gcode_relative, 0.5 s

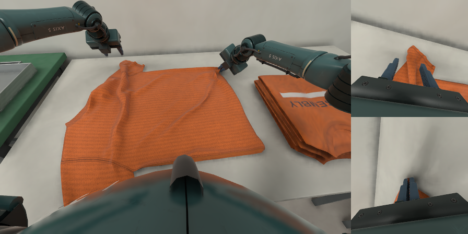R 742 -184 820, 60 22 -77, -51 -63 -58, 4. L 715 307 898, 60 9 -79, 17 -99 2, 56. Base. Head 3 50. Camera 106 4 1200, 64 3 -77, 5 -100 0

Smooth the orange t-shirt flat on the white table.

T1 G91 G1 X0.0 Y0.0 Z0.0 A0.0 B0.0 C0.0 S0.9
T2 G91 G1 X-78.1 Y22.1 Z7.8 A-1.3 B10.5 C0.2 S63.2
